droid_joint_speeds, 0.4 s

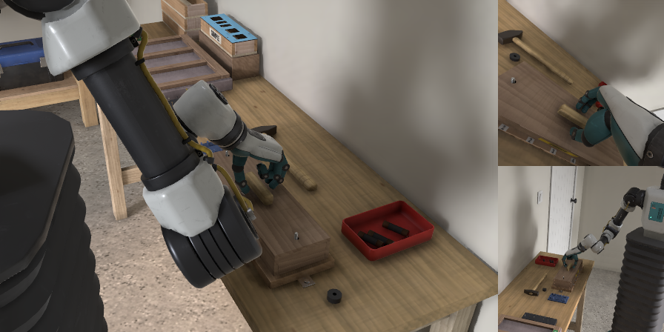R joints -23 27 115 -14 -85 83, 278 -437 888, 0 -4 -100, 33 -94 4, 38, tips 15 20 124, 24 72 125, 6 72 125, -10 40 64, -21 39 58. Torso joints 462. Base. Camera -588 -323 1504, 83 -9 -55, -10 -99 1

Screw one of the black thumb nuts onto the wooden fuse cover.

[0.37, -0.03, -0.03, 0.05, -0.25, -0.23, 0.62, 0.000, 0.000, 0.000, 0.000, 0.000, 0.000, 0.000, 0.000, 0.000, 0.000, 0.000, 0.000, -0.001, -0.001, 0.003, 0.000, 0.000, 0.000, 0.000]
